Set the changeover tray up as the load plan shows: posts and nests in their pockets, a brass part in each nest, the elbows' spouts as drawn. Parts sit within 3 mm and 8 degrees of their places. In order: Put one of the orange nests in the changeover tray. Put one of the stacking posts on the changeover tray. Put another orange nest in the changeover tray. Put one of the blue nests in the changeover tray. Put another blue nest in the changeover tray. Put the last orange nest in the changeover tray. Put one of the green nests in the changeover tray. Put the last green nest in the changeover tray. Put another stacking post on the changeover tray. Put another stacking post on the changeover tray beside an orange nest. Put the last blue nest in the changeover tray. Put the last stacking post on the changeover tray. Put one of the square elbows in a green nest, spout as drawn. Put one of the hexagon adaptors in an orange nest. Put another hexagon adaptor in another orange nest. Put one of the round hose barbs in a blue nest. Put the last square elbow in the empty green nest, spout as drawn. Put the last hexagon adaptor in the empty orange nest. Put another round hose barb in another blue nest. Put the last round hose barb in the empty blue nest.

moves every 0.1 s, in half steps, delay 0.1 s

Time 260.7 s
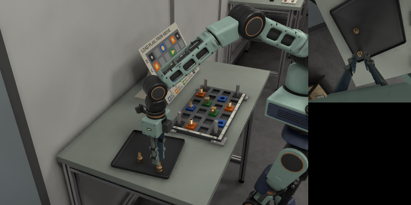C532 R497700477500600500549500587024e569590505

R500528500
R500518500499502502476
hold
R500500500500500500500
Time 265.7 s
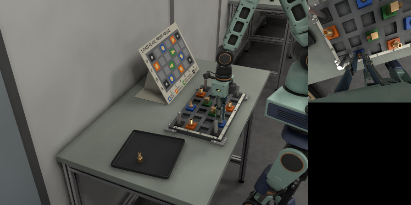C532 R562704543500600500550500587018e597554539

R493452497
R480432496
R452434486501502498500
R418452468501504498500
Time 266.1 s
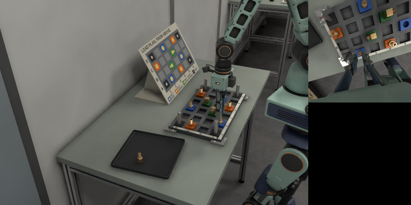C532 R560694542499600500550501587018e606550538

R393474449500506500500
R388490436500508500500
R389500428500510500500e431538458
R393506425500510500500
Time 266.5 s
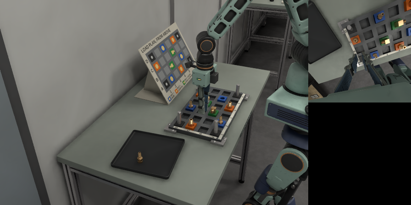C532 R540686532500600500554500584018e599553534

R393510423499508502506
R394512426499508502500
R394512426499508502500
R395514424498508504500
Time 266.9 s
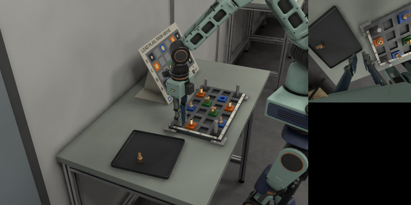C532 R516687515501600500559499580024e583565524

R394518426498508504500
R392520427499508502500
R399524436499506502500
R415528449
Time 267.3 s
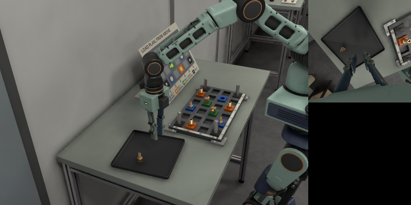C532 R493690499501600500565499576024e568583515

R438528468498502504500
R464526483
R483518495
hold
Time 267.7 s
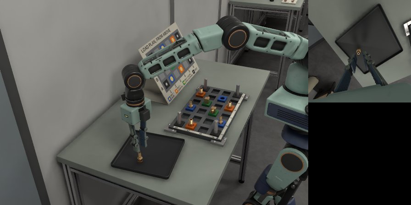C532 R479696491501600500566499575024e560602512

hold
R500500500
hold
R500506500
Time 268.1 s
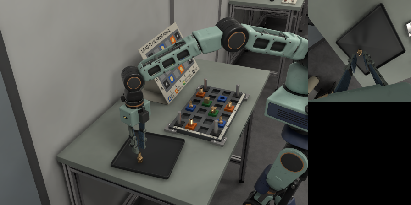C532 R479697490500600500566500575024e559603512

R500516500
R500526500502500501500
R500534500
R500532500
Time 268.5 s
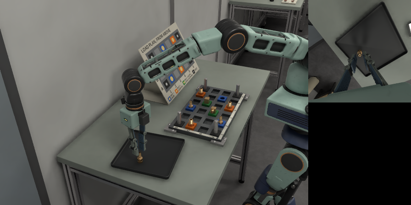C532 R479700490500600500566500575024e559604512

R500522500
R500510500499500502476
hold
hold
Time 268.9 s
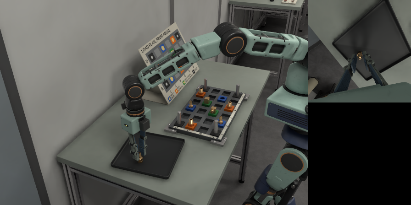C532 R479705490499600500566500575022e558606511

hold
hold
hold
R501490503
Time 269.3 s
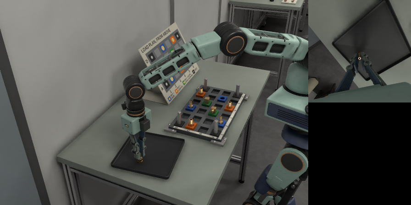C532 R479705490499600500566500575010e558606511

R504476506
R522462524
R550456551
R576454573
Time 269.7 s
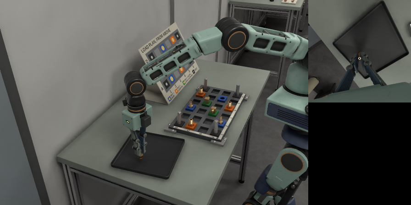C532 R481701493499600500566501575010e560600512

R588460584
R594468591
R596474592
R596478592
